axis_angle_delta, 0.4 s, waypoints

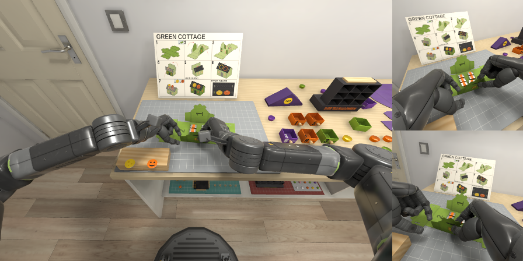R 446 -17 73, 29 51 -81, 96 -14 25, 0, tips 16 38 124, 17 49 125, 7 44 64, -10 41 57, -21 40 52. L 430 65 82, 2 -53 -85, -99 8 -7, 10, tips 15 -29 124, 16 -64 126, 7 -43 74, -10 -40 66, -22 -39 59. Base. Head 0 45. Camera 107 0 493, 65 0 -76, 0 -100 0

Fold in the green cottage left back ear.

right position: 0.0 0.0 -0.4; rotation: -0.53 0.84 -0.11 0.4; thumb: 0.1 1.1 -0.4; index: 0.2 -0.9 -0.4; middle: 0.0 0.0 -0.1; ring: 0.0 0.2 -0.1; little: 0.0 0.0 0.0
left position: -0.9 0.5 -2.7; rotation: 0.13 0.98 -0.17 4.2; gripper: 1.0; thumb: 0.0 0.0 0.0; index: 0.0 0.0 0.0; middle: 0.0 0.0 0.0; ring: 0.0 0.0 0.0; little: 0.0 0.0 0.0
base: 0.0 0.0 0.0
head: 0.1 0.0
